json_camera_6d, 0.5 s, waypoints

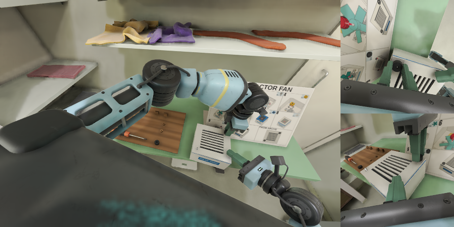R 248 164 467, -46 -36 81, 87 -36 33, 0. L 272 82 534, 0 67 74, -22 73 -65, 23. Base. Camera 1418, 0 -67 -74
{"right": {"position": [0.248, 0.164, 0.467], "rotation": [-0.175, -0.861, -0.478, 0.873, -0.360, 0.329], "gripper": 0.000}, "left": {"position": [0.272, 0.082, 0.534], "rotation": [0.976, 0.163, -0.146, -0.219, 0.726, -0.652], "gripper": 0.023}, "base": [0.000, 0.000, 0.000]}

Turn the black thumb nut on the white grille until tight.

{"right": {"position": [0.248, 0.166, 0.469], "rotation": [-0.178, -0.865, -0.469, 0.873, -0.359, 0.331], "gripper": 0.000}, "left": {"position": [0.272, 0.082, 0.534], "rotation": [0.309, 0.706, -0.638, -0.951, 0.231, -0.205], "gripper": 0.013}, "base": [0.000, 0.000, 0.000]}
